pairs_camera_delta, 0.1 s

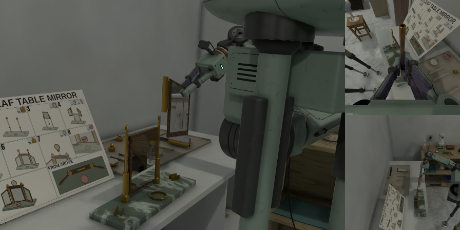R 39 -70 1005, -68 66 -31, -56 -20 80, 7. Base. Camera 428, 5 -98 -21

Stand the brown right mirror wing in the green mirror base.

position x=-9 y=+4 z=+3 rotation rx=-0.1 ry=+0.0 rz=+0.1 grip=-7 | base forward=+0 left=+0 turn_left=+0.0
